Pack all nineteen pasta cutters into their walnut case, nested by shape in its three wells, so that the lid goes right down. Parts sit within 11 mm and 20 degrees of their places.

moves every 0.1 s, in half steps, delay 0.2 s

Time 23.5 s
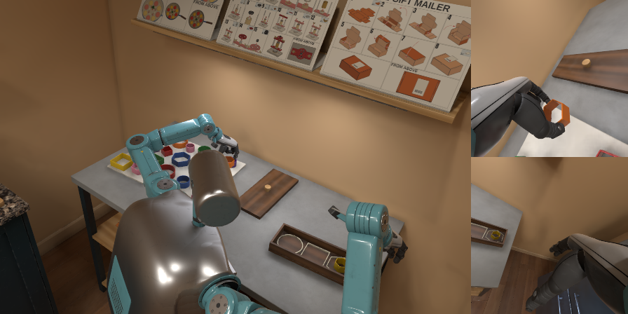C535 R596680405500600500589500546096t515488623i521606624m504606625e566689352 L511748602500600500412500452030t515485624i515424626m506456564e423715571

L572502412e561486522
L572502412e568484522
L572502412e576484519
L574500413
L572500412
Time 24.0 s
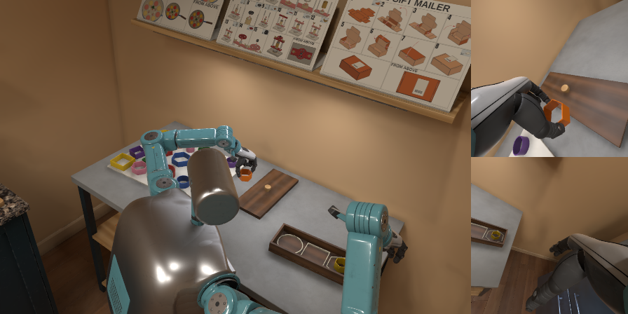C535 R596680405500600500589500546096t515488623i521606624m504606625e565688351 L531749579500600500412500452030t515485624i515424625m506455563e440712576

L572502412
L572502412
L572502412e608482489
L572500412e607480482
L572500412e606482473
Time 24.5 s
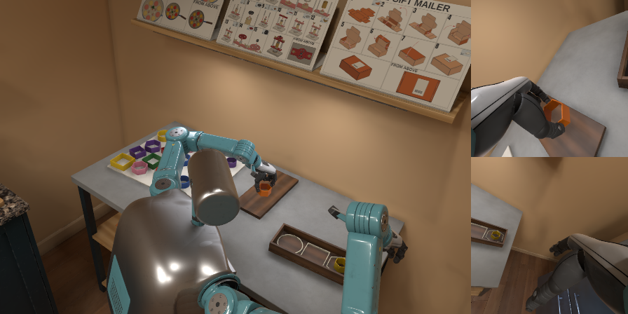C535 R596680405500600500589500546096t515488623i521606624m504606625e565688351 L550749556500600500412500452030t515485624i515424625m506455563e466709577

L572500412
L572502412
L574502413
L575500411e599492438
L572500412e592488432
